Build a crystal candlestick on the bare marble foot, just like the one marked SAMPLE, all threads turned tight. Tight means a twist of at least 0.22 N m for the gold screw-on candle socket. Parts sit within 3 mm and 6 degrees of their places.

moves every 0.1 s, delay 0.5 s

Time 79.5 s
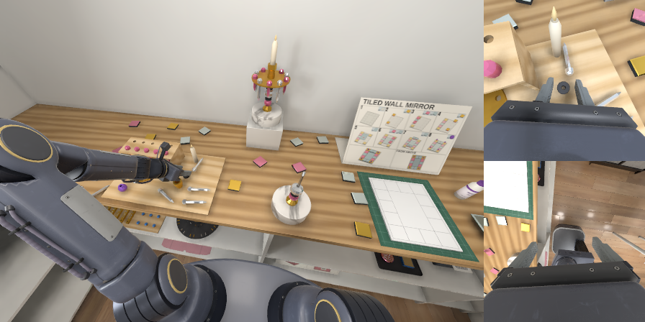C549 R624580249500600500507500400110e573547197 L438654369535576554584500446043e414546293 E508549

L500499500499500500482
hold
hold
hold
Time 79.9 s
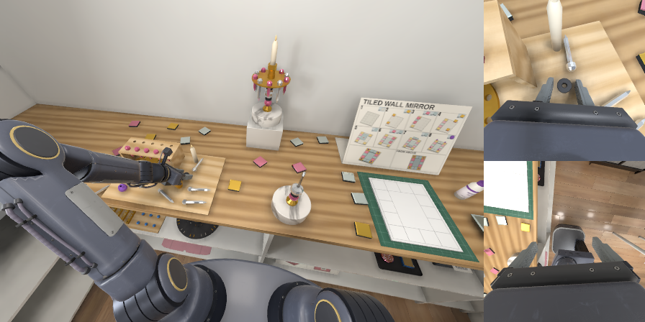C549 R624580249500600500507500400110e573547197 L438658369535576554584500446043e413548295 E508549

hold
hold
hold
L500500499501500500494
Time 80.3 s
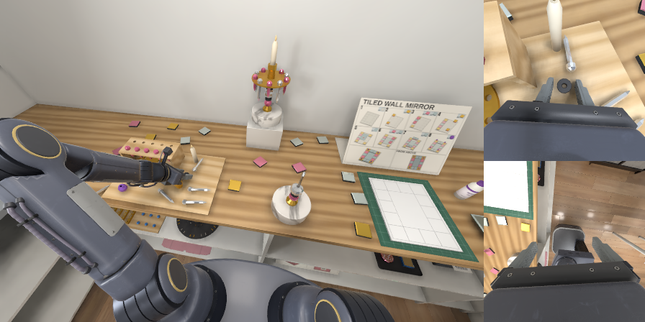C549 R624580249500600500507500400110e572547197 L438658369535577554584500446043e413548295 E508549

hold
L500500499500500500500
hold
L500500500
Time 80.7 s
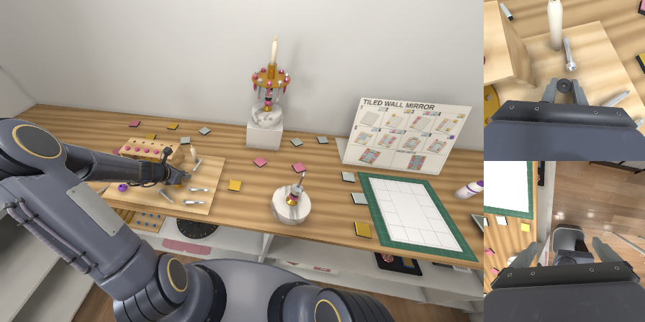C549 R624580249500600500507500400110e572547197 L438658369535577554584500446029e413548295 E508549

L500498500
L500489500
L500478499
L504469498500501500500
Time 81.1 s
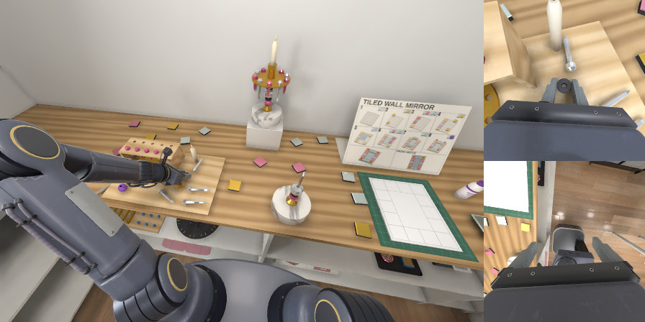C549 R624580249500600500507500400110e573547197 L439658369535577554584500445029e413548295 E508549

L510465497500503500500
L525469492500508500500
L541474486500512500500
L552475482500515500500
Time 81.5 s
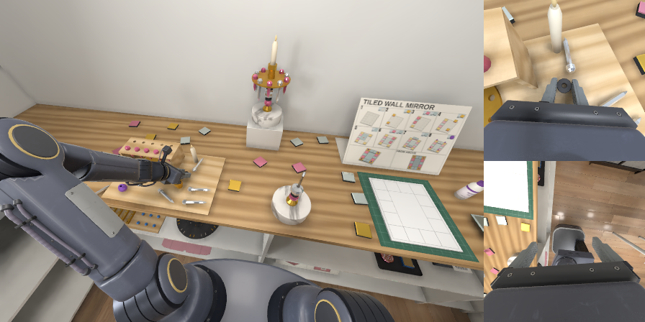C549 R624580249500600500507500400110e573547197 L439654369535577554584500446029e416545292 E508549

L559473480500517500500
L559472480500518500500
L560471479500518499500
L560471479500518499500
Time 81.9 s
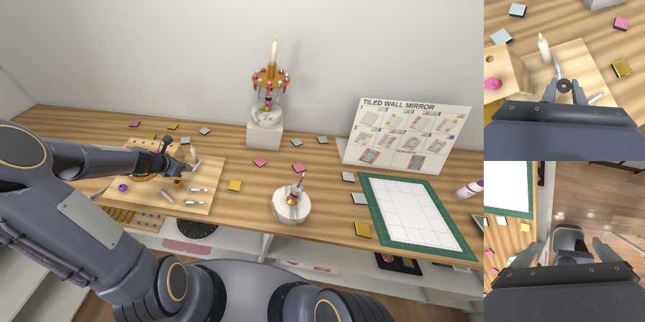C549 R624580249500600500507500400110e572547197 L452639365542577549576500435029e422539283 E508549

L560472479500518500500
L560472479500518500500
L558472479499518499500
L559471479499518499500
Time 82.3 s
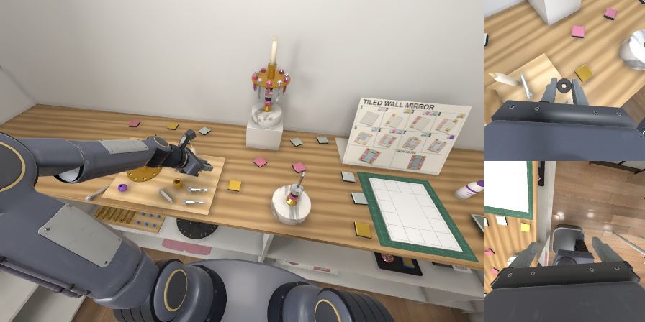C549 R624580249500600500507500400110e572547197 L474629357552577538559500419029e425536276 E508549

L557472480500517499500
L558472479500517499500
L558472479500518500500
L556473479500517500500
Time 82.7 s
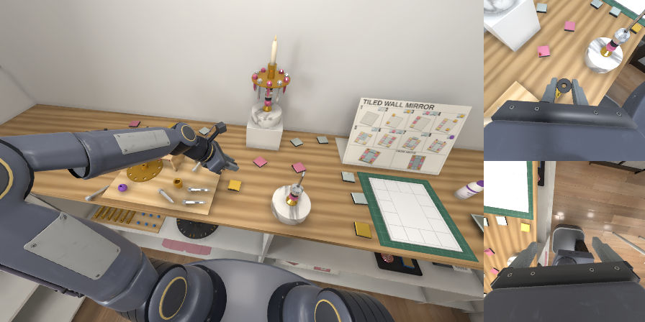C549 R624580249500600500507500400110e572547197 L500616348560577522535500406029e428535276 E508549

L554473479500517499500
L546478482500514499500
L535487487500511499500
L521499492500507499500
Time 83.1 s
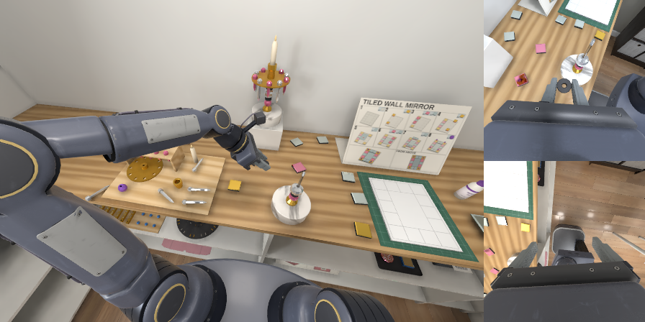C549 R624580249500600500507500400110e572547197 L526604339563577506509500400029e435535284 E508549

L509509496
L502508498500501499500
hold
hold
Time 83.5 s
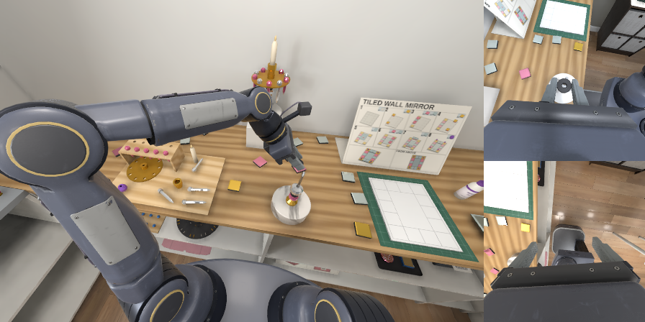C549 R624580249500600500507500400110e572547197 L546596331563577492488500401029e445536292 E508549

hold
hold
hold
hold
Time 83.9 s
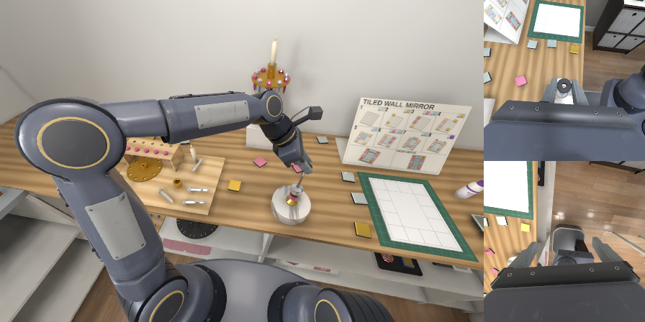C549 R624580249500600500507500400110e572547197 L549598330564576490485500401029e447537294 E508549

hold
L498501500
L498503500
L499505499500500501500
L499506499
L499505499
L498505500
L498505500
L499505499
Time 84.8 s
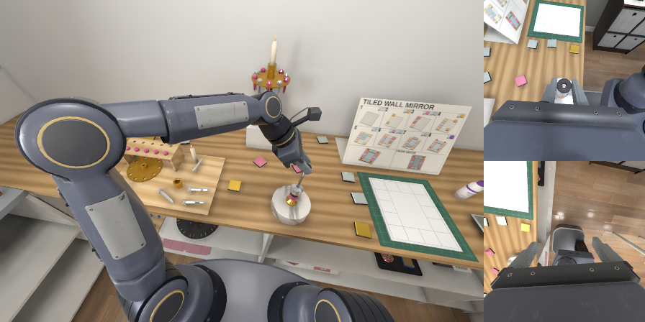C549 R624580249500600500507500400110e572547197 L548600330563577490485500401029e447537294 E508549

L499505499
L499505499
L499503500
hold
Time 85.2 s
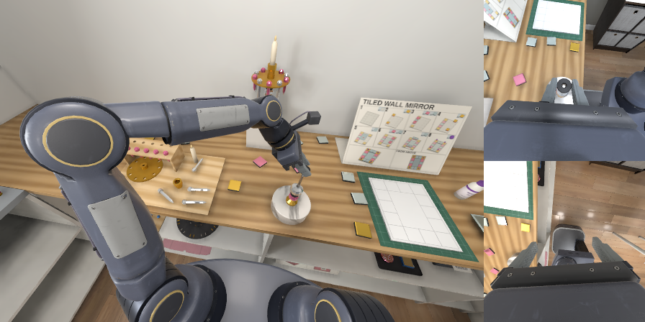C549 R624580249500600500507500400110e572547197 L548602330563577490485500401029e447537295 E508549

hold
hold
L499512499
L499525499
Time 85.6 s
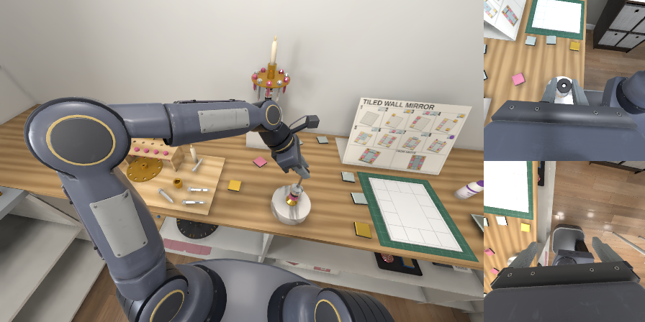C549 R624580249500600500507500400110e572547197 L548604330563577490485500401029e448538296 E508549

L499534500e507505509
L499535500
L499527499
L498515499
L498507500
